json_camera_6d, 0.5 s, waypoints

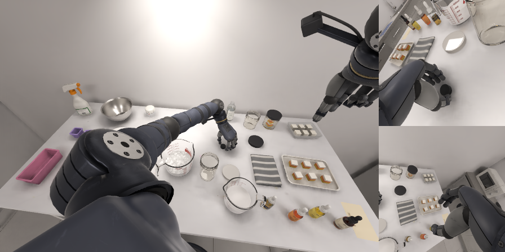R 316 -37 358, 0 69 72, 79 -45 43, 50, tips 15 14 125, 24 79 126, 6 79 125, -10 40 66, -21 39 59. L 185 104 825, -1 70 72, -62 -56 54, 36, tips 15 -23 124, 21 -73 125, 4 -74 125, -12 -75 122, -27 -77 109. Camera 1570, 0 -69 -72
{"right": {"position": [0.316, -0.037, 0.358], "rotation": [-0.619, -0.567, 0.544, 0.785, -0.446, 0.429], "gripper": 0.050, "thumb": [0.015, 0.014, 0.125], "index": [0.024, 0.079, 0.126], "middle": [0.006, 0.079, 0.125], "ring": [-0.010, 0.040, 0.066], "little": [-0.021, 0.039, 0.059]}, "left": {"position": [0.185, 0.104, 0.825], "rotation": [-0.782, 0.443, -0.438, -0.623, -0.564, 0.542], "gripper": 0.036, "thumb": [0.015, -0.023, 0.124], "index": [0.021, -0.073, 0.125], "middle": [0.004, -0.074, 0.125], "ring": [-0.012, -0.075, 0.122], "little": [-0.027, -0.077, 0.109]}}

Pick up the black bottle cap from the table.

{"right": {"position": [0.316, -0.037, 0.358], "rotation": [-0.619, -0.567, 0.544, 0.785, -0.446, 0.429], "gripper": 0.050, "thumb": [0.015, 0.015, 0.125], "index": [0.024, 0.079, 0.125], "middle": [0.006, 0.079, 0.125], "ring": [-0.010, 0.040, 0.066], "little": [-0.022, 0.039, 0.059]}, "left": {"position": [0.184, 0.108, 0.830], "rotation": [-0.782, 0.445, -0.436, -0.623, -0.565, 0.541], "gripper": 0.026, "thumb": [0.015, -0.027, 0.124], "index": [0.021, -0.066, 0.125], "middle": [0.004, -0.067, 0.125], "ring": [-0.012, -0.066, 0.122], "little": [-0.028, -0.069, 0.109]}}
